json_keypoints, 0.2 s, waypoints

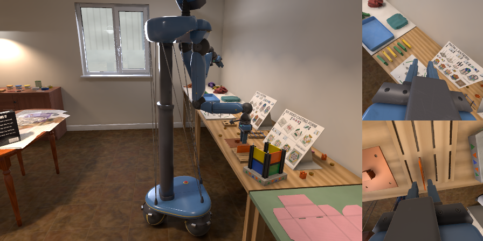R 343 -396 905, 0 0 -100, -10 -100 0, 26. L 481 448 1315, 66 38 -65, 50 -87 0, 26. Base. Camera -366 -1728 1523, 20 93 -31, 98 -21 1
{"right": {"points": [342.9, -396.3, 1024.8, 345.2, -373.4, 904.8, 340.7, -419.2, 904.8]}, "left": {"points": [402.0, 402.5, 1392.8, 492.6, 428.2, 1315.0, 469.7, 468.0, 1315.0]}, "base": [0.0, 0.0, 0.000]}

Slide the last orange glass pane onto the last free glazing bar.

{"right": {"points": [343.7, -397.6, 1017.0, 346.0, -374.7, 897.0, 341.5, -420.5, 897.0]}, "left": {"points": [402.2, 402.2, 1392.9, 492.8, 427.9, 1315.1, 469.9, 467.6, 1315.0]}, "base": [0.0, 0.1, 0.000]}
